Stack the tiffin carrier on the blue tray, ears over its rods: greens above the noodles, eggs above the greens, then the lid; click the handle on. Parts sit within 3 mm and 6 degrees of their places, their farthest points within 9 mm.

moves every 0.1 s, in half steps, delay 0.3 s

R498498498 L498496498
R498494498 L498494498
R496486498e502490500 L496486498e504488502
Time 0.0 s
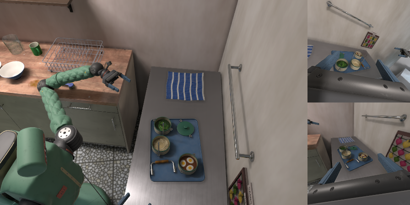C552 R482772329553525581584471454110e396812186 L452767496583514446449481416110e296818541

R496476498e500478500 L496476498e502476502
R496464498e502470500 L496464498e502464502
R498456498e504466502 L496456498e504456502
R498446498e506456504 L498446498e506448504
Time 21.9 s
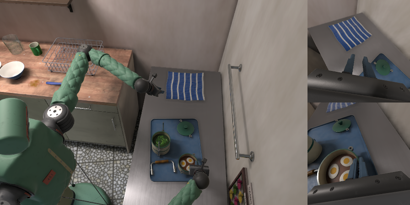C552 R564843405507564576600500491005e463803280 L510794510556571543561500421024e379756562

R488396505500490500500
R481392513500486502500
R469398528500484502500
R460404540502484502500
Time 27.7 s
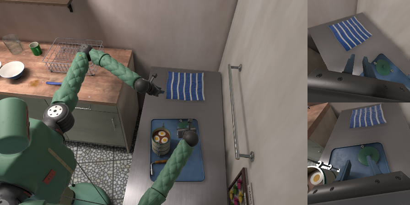C552 R546824457494566575600501507048e470791317 L510795510556571543561500421024e379756562

R508534530500512498500
R501520518500508500500
R500508506
R498502502
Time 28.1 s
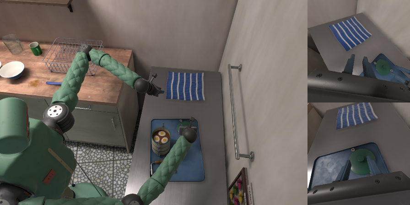C552 R551836467505567574600500493048e469794328 L510795510556571543561500421024e379756562

R496498500500502498500
hold
hold
hold
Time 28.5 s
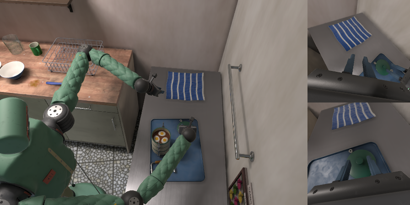C552 R552839469506567574600501491048e468794329 L510794510556571543561500421024e379756562

R498506502
R498520508
R499532514
R499536516
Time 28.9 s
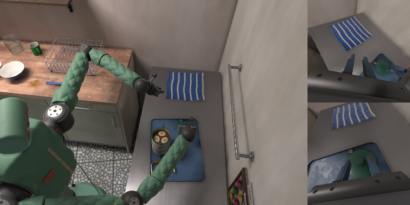C552 R552839470507567574600500490048e468794330 L510794510556571543561500421024e379756562

R497532512
R496524506500500500500
R498508502
R498500500
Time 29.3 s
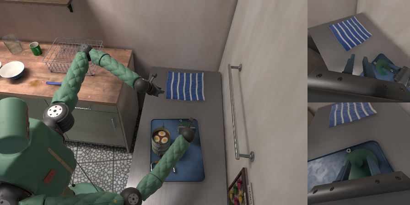C552 R552847473507567574600500490048e466798335 L510795510556571543561500421024e379756562

hold
R496496498500500500460
R496496498500500500460
R498496498500500500460
R498496498500500500471
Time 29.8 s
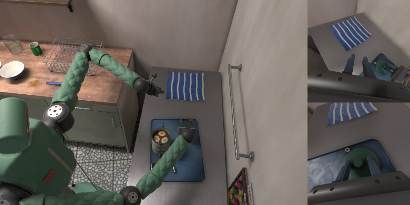C552 R552849474507567574600500490048e465799337 L510794510556571543561500421024e379756562

hold
hold
hold
hold
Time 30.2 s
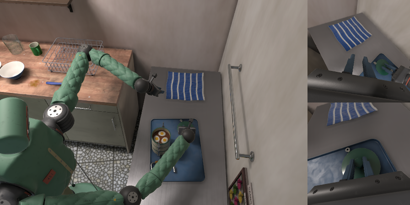C552 R552849474507567574600500491024e465799337 L510794510556571543561500421024e379756562

R496484498
R496468498
R498440498500504500500
R498416494500508500500
R493400486500514500500
R489394477500518498500
R482392463500522500500
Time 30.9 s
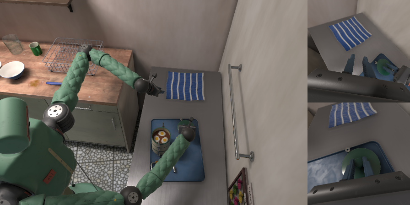C552 R552841474508567574599501488024e468793333 L510795510556571543561500421024e379756562

R473400449500522500500
R466410436502522500500
R460424430502522500500
R454428424500522500500
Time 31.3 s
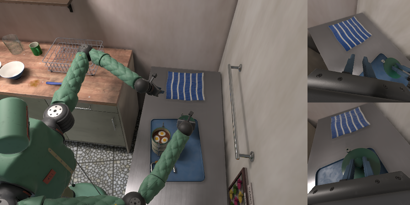C552 R550820468519567572597500475024e473778317 L510794510556571543561500421024e379756562

R448434427500520502500e502442428
R440440429500522502500
R430444432500524500500
R419452442498524500500
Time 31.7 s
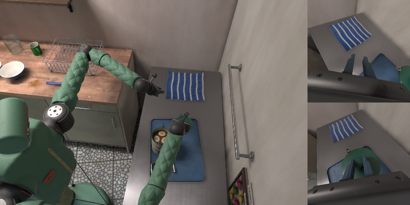C552 R542805454530567568592500460024e475764297 L510794510556571543561500421024e379756562

R411462455498524502500
R404474469500524502500
R407488483500520500500
R427504492500514500500e502508508
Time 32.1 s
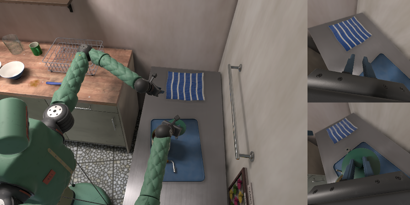C552 R527794441541567562583500445024e473755283 L510794510556571543561500421024e379756562

R456516498500508500500
R480520499
R492516498500502500500
R498506498
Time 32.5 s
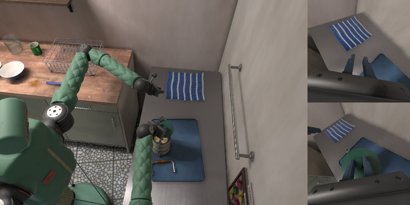C552 R511793437549567556575500434024e472755281 L510794510556571543561500421024e379756562

R496502498
hold
hold
hold
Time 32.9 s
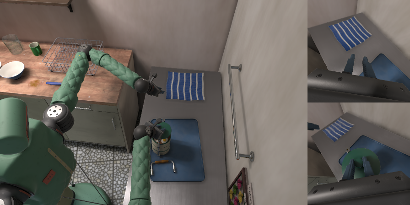C552 R510796437550567556574500433024e472757281 L511795510556571543561500421024e379756562

hold
R496508502
R496518504
R496524502
R496522498
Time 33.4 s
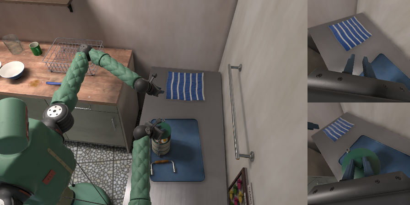C552 R510797438550567556575500433024e472758281 L510794510556571543561500421024e379756562

R496524498
R496526498500500498500e501516510
R498532498 Le512498499
R498534498
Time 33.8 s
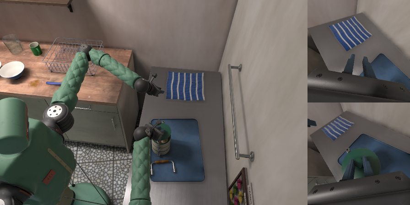C552 R509802438550567556575500433024e472762281 L510794510556571543561500421024e379756562

R496530498
R498514500500500500518
R496506498
hold
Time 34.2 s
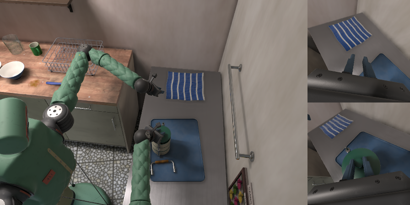C552 R509810438550567555575500433024e472767282 L510795510556571543561500421024e379756562

R498498498
hold
hold
hold
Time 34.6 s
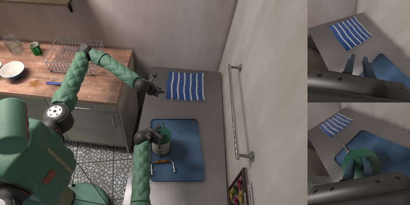C552 R509811438550567556575500433024e472768282 L510794510556571543561500421024e379756562

hold
hold
hold
R494486496
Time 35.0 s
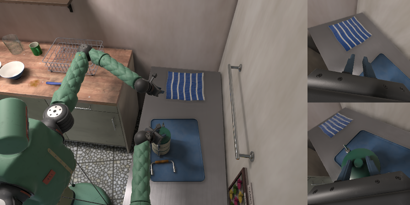C552 R509811438550567555575500433042e472768282 L510794510556571543561500421024e379756562

R487472491e502478502
R471454484500504500500
R453450477500510500488
R432476472502522500500
R422512464502534498500
R433546452502538498500e498546508
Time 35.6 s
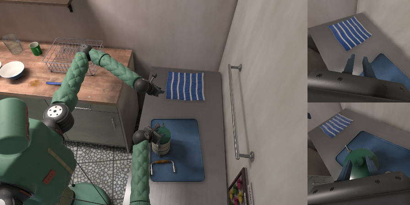C552 R506805436551567554573500432042e472763279 L510795510556571543561500421024e379756562

R455564438502540500500
R486578429502540500500
R504584426500538500500e485570483
R524590429500538500500e485562485
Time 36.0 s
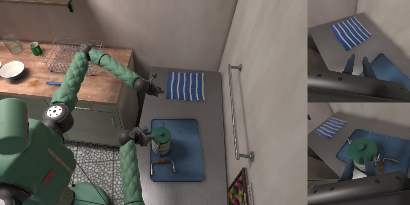C552 R492809428563565542556500417030e471771278 L510795510556571543561500421024e379757562

R539588440502538498500
R546580457502534498500
R547566473500528500500
R537544486500520500500
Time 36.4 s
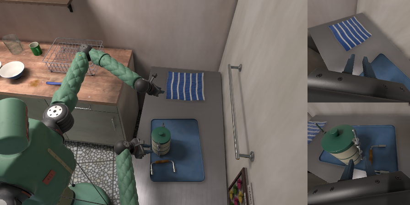C552 R494825415571565527534501406030e468781275 L510794510556571543561500421024e379756562

R524526493500512498500e499518518
R510508495500506498500e503502512
R504500496500504500500
hold
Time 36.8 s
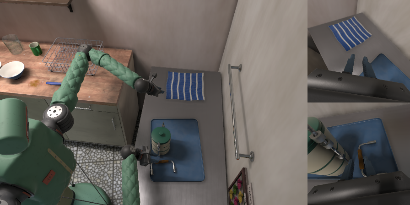C552 R504840408576565512514502401030e466792277 L510795510556571543561500421024e379756562

hold
hold
R502508500
R508522502
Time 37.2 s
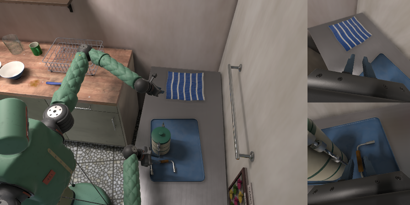C552 R505841408576564510511502401030e466792277 L510794510556571543561500421024e379756562

R512534501
R514538503500500498500
R512534501
R506526502
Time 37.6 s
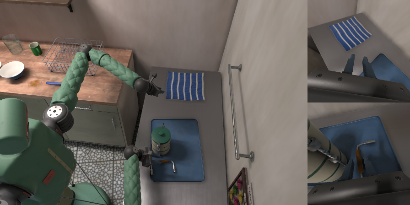C552 R507846408576565510511502401030e466795278 L510794510556571543561500421024e379756562

R504512500
hold
hold
R496496498500500500470
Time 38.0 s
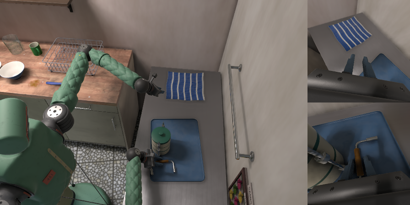C552 R509852409576564509511501401030e465798279 L510794510556571543561500421024e379756562

hold
hold
hold
hold
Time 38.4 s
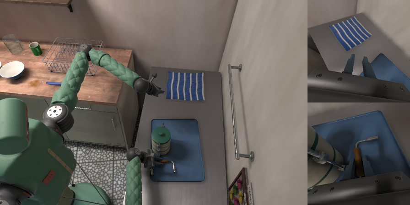C552 R509852409576564509511501401017e465798279 L510794510556571543561500421024e379756562

hold
R496484494
R495468488502498500500e504482494
R493444482504494502500e505466476
R493428478506486502500e502456458
R495426482510476505500
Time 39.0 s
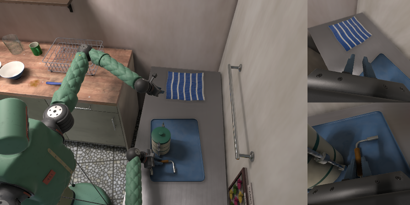C552 R509849408576564510511502401016e465796277 L510795510556571543561500421024e379756562

R499432486514468505500
R499440490516464507500
R500442492516464507500e482464433
R500442492516462507500e483458441
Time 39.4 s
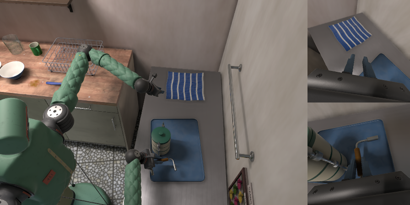C552 R508836405571565526526509404016e464788265 L510794510556571543561500421024e379756562

R498442492516462507500e483454443
R498442492516464507500e485450449
R496442492517464509500
R498442492517464509500
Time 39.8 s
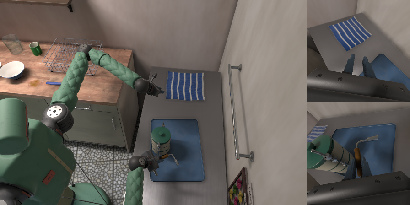C552 R509825403560565547547520414016e461781254 L510794510556571543561500421024e379756562

R496440494517464511500
R496444498517466513500
R498444502517468515500e498470492
R498446508519472519500e498530500
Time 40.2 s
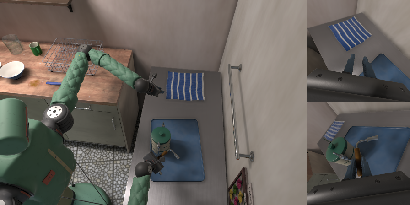C552 R508813402538561570567534434016e457766242 L510794510556571543561500421024e379756562

R495450512519472521500e501568510
R495448518519474523500e505578524
R493452524518476527500
R494456528518480531500
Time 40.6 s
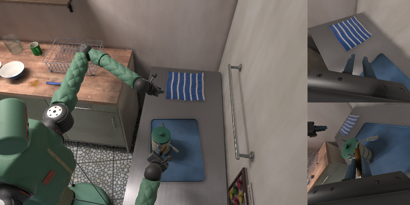C552 R508802404514555583573551454016e456766240 L510794510556571543561500421024e379757562

R494460532516482531500
R496462536516484533500
R496466538514486535500
R496470540512488537500
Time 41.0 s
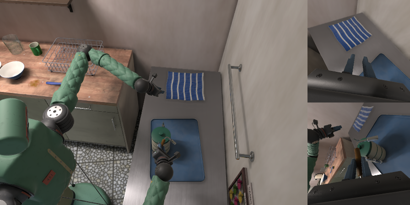C552 R507793409490544589566570473016e458781247 L510795510556571543561500421024e378756562

R496470544510490537500
R498474544510492537500
R498474544510492536500
R498474544510492537500
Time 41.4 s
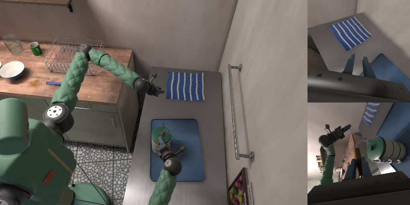C552 R507787418472531591547587485016e461790259 L510794510556571543561500421024e379756562

R498470544510492537500
R498472542510492537500
R498474542510492536500
R500486534510492528500
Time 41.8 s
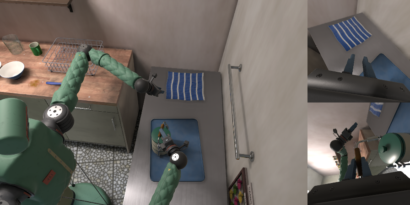C552 R508782428460516590522597493016e464796272 L510794510556571543561500421024e379756562

R497500524507494520500
R499508512503498512500
R498510502
R498508498
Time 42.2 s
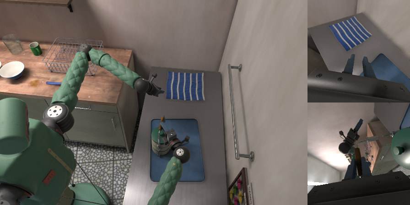C552 R508780435453501588502600500016e464803283 L510795510556571543561500421024e379756562

R496504498
hold
hold
hold
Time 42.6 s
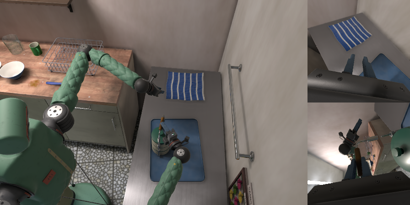C552 R508783436453500588500600500016e464804284 L510794510556571543561500421024e379756562

hold
R496506500
R496514500502502498500
R496518500
R498518498
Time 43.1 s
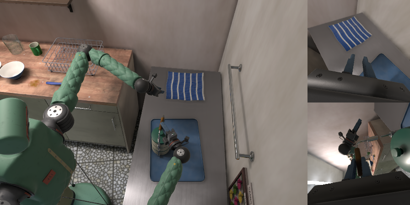C552 R508783436453500588500600500016e464804284 L510794510556571543561500421024e379756562

R498526498
R496534498
R496532498
R496524498
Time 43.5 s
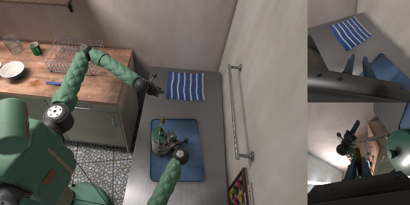C552 R508788436454500589501600500016e462808284 L510794510556571543561500421024e379756562

R498520498
R496520498
R498526498
R498532498
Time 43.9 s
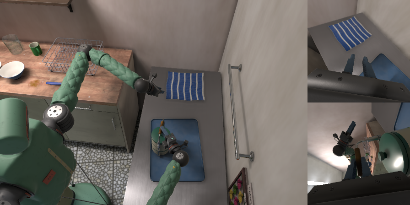C552 R508794436454500589501600501016e461810284 L510794510556571543561500421024e379756562

R498534498
hold
R498524498
R498512498
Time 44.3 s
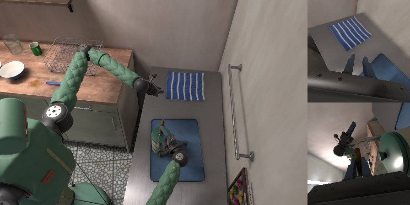C552 R508794436454498589499600502016e461812285 L510794510556570543561500421024e379756562

R498502498
R498494498
R498490498
hold
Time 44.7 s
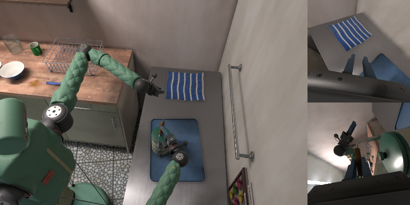C552 R508794436454499589499600501016e461811285 L511795510556571543561500421024e379756562

hold
hold
hold
hold
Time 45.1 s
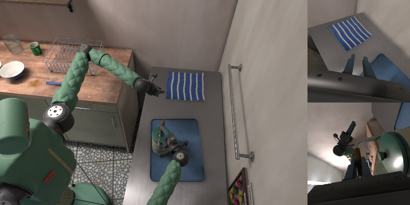C552 R508794437454500589500600500016e461811285 L511795510556571543561500421024e379756562

hold
hold
R496494498
R496498498502500500520
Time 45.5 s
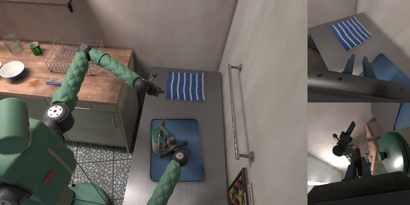C552 R508793436454501589501600500016e461810284 L510794510556571543561500421024e379756562

hold
hold
hold
R500502496
R503500488
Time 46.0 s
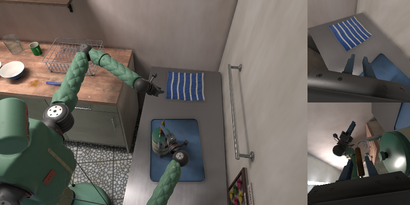C552 R508793436454500589501600500036e461810285 L510794510556571543561500421024e379756562

R511498475
R524496455498500498500
R539494440498502496500
R563484440493506488500
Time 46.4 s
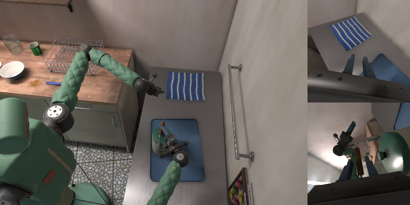C552 R509794434454500589500600500036e461811283 L510795510556571543561500421024e379756562

R580476454489508481500
R584470465487510477500
R571476476487510481500
R551480483491508484500
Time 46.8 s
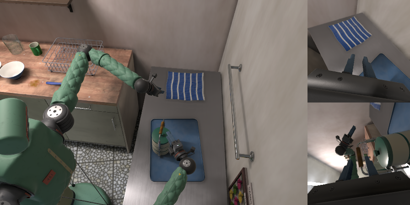C552 R522791423457507590508600496036e463803279 L510794510556571543561500421024e379756562

R529486488493504490500
R514492493
R506494498498502498500
R500498500500502498500
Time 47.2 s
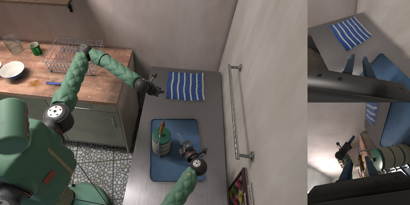C552 R534788419463518591519598488036e466794279 L510795510556571543561500421024e379756562

hold
R496496498
hold
hold
